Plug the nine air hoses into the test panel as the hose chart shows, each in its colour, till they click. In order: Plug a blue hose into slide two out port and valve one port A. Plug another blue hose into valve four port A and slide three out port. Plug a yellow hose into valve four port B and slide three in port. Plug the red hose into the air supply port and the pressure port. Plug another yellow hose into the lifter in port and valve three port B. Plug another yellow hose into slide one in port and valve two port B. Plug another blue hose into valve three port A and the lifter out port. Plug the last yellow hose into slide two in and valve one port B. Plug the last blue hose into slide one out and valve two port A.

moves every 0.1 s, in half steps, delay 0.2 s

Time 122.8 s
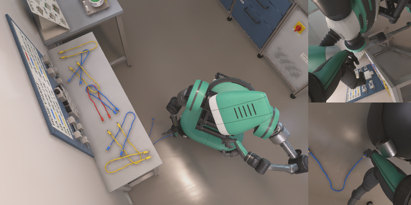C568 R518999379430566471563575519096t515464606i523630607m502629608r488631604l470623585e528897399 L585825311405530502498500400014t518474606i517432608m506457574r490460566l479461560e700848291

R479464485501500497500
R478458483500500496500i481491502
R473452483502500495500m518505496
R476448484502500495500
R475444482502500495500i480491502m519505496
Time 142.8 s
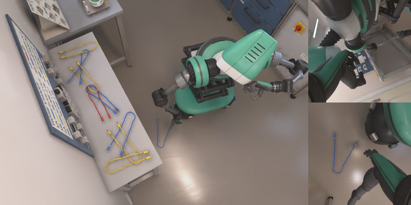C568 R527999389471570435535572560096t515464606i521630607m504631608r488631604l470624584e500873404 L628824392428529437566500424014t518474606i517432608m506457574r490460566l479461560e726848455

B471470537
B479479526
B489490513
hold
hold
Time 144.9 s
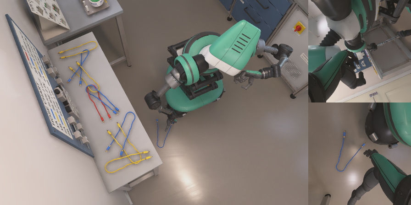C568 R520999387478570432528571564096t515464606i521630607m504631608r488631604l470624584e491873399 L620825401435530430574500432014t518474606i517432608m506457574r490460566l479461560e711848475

R500500500
R502508499
R505524502498500501500
R510544504496500502500
R513560512494502500500
R518568517
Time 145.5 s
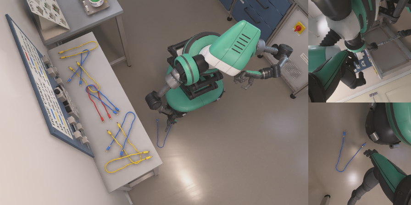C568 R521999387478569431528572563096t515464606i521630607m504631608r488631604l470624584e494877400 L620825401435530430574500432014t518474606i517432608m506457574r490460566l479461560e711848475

R520570527496502502500
R521566530
R519556535497500503500
R514540529
R511524521
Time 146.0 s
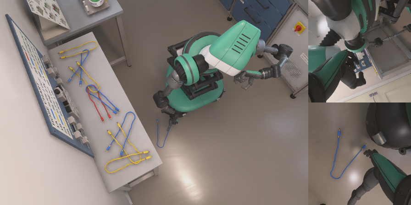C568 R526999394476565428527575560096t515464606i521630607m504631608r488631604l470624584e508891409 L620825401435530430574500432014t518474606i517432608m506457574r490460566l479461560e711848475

R505510511500502500500
hold
R500500500
hold
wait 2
R498506501
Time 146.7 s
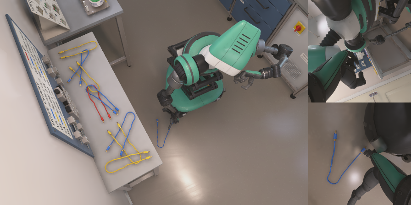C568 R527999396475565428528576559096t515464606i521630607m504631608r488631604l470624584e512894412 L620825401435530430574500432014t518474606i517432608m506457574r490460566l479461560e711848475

R496516502
R495528504
R495530509
R496528510
R496520510
R496510506
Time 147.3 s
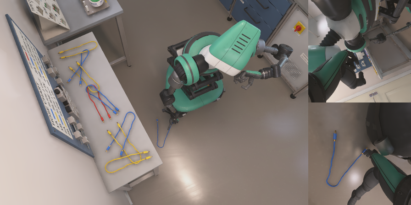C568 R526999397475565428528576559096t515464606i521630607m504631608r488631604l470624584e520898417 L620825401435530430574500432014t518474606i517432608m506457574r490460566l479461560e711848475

hold
R500500500
hold
hold
hold
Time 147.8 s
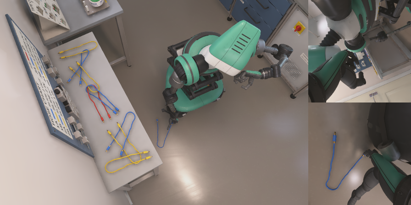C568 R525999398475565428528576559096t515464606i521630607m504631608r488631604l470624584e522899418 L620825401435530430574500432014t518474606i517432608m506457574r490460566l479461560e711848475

R500502500
R501508497
R502512499
R499512503
R498508501500500500500i500501499
hold
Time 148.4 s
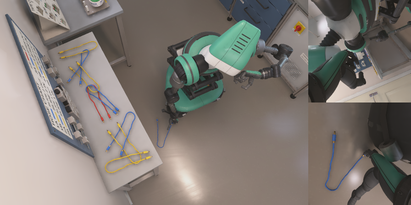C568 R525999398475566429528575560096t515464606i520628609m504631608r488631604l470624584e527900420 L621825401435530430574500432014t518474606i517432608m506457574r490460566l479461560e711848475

Ri499504497
Ri498503498
Ri497502498
Rm503500500
Ri496501499
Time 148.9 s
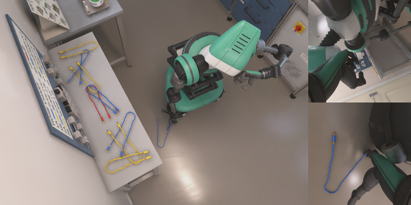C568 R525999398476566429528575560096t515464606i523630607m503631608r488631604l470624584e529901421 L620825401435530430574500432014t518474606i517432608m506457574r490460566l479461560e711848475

hold
Ri495500500
Rm504500501
R500500500
R502502499i494499500m504500500
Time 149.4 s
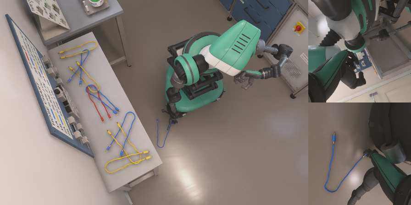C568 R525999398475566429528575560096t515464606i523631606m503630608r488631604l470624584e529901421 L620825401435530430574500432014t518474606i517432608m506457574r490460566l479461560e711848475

R501504497
R501504497m505501499
R500504500i493499500e542506513
Re538504513
Rm507504499
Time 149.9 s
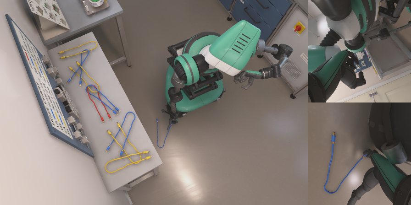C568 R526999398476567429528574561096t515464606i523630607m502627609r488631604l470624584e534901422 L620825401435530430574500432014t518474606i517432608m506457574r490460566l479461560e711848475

Ri493500499m508505499
Ri492500499m508506498
Rm509506498
Rm509507498
Ri491500500m510507498
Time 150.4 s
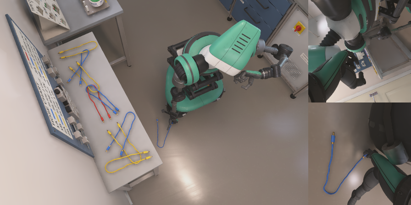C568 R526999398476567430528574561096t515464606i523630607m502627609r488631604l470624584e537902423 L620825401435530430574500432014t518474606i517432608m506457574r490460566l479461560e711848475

R501500491500500500500m510508498
R501500480507498495500m511508497
R500500470513498490500i490500499m511508496e485496469
R498496464519498488500i489498500m511506496e477492460
R490492470524500490500e475488454
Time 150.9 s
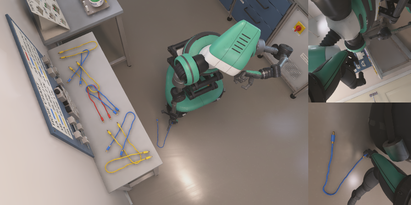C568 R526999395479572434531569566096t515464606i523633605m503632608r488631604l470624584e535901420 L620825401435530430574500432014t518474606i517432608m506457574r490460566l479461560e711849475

R482488477525502492500i488494503e476488458
R481488486519502494500i488493503m511502498e481490469
R488492492m512501498e489494485
R496496500504500498500i487492504e496498495
Ri487492504m512502498
